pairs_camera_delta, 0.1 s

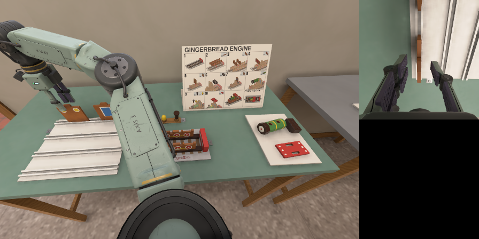R -475 -69 573, 0 67 74, 8 74 -67, 43. Base. Head -5 48. Camera 501, 0 -67 -74

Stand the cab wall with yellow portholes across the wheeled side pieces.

position x=+0 y=+12 z=+13 rotation rx=-0.1 ry=+0.0 rz=+0.0 grip=-19 | base forward=+0 left=+0 turn_left=+0.0
